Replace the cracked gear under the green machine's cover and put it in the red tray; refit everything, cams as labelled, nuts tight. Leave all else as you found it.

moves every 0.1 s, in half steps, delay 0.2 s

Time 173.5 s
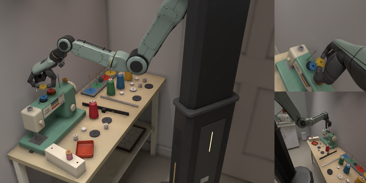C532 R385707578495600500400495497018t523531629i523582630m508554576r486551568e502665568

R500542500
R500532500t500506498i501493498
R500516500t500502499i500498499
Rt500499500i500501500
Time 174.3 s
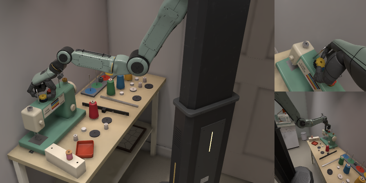C532 R384719575495600500400495500020t522530628i523584630m508554576r486551568e502665566

Rt500493501i499506500m500499504r500499503
Rm500499508r501498507
Rt500497500m500498509r501497508
Rm500500507r501498508
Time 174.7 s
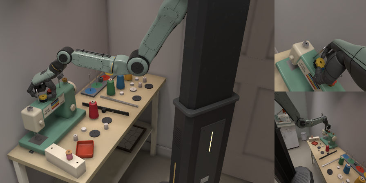C532 R384719575495600500400495500025t522526628i522586630m508554577r486551568e502666566

Rt500501500m500500505
Rm500500504r500500503
Rr500500502
hold
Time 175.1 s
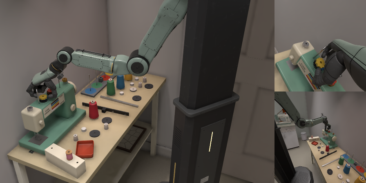C532 R384719575495600500400495500029t522523629i522589630m508552587r487548578e502666566

R500498500
R500482500
R501468504
R509476522500492500500
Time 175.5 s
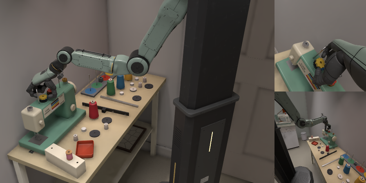C532 R384718575495600500400495500028t522523629i522589630m508552589r487548580e502666566

R518492540500484500500
R521500550500482500500
R519502551498482501500
R518506545500484500500
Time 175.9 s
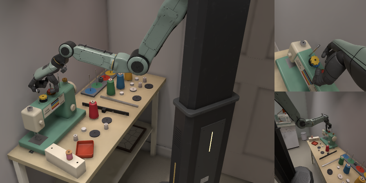C532 R387714581495600500400495492028t522523629i522589630m508552589r487548580e503666569

R515514535500488500500
R510522520499494498500
R504522507
hold
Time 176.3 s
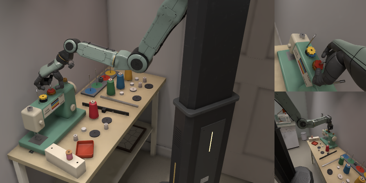C532 R390716590494600499402494481029t522523629i522589630m508552589r487548580e504665573

R500504500
Rt500501500i500498500
Rt500504499i501495500
Rt500508500i501492501
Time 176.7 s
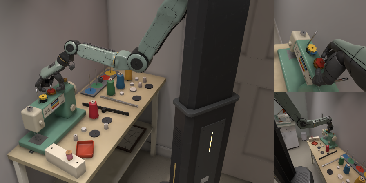C532 R391719591495600499402495481029t522523629i522589630m508552589r487548580e503665574

Rt500510500i501490501
Rt500507500i500499500
Rt500500499i500499498m500500499r500500499
Rt501503498i501495497m500500496r500500497
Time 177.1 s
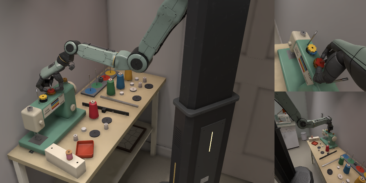C532 R390719591495600499402495481018t522530629i523582632m508552589r487548580e503665574

Rt501505497i502491496r500500496
Rm500500496
Rt500508498i501491498m500500496r500500496
Rm500500496
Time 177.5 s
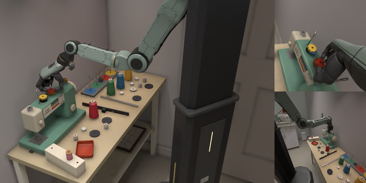C532 R390719591495600499402495481018t523530628i523582630m508552586r487548576e503665574

Rm500500496r500500497
Rm500500496r500501497
hold
R500500500t501509497m500500496r500501497
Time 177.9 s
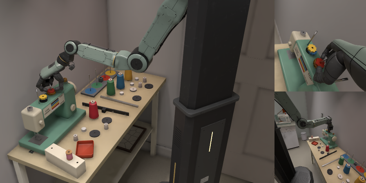C532 R391719591495600499402495481018t522530629i523581631m508552581r487548573e503665574

R500498500
Rm500501498r500501498
R500498500
R500496500m500502499r499501498
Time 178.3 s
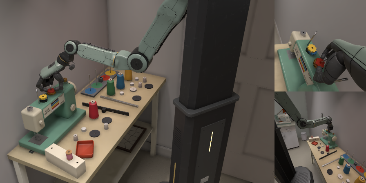C532 R390719591495600499402495481017t522530629i523581631m508552577r487549569e503665574

R500492500
R500478500r499502499
R502462499
R500456500
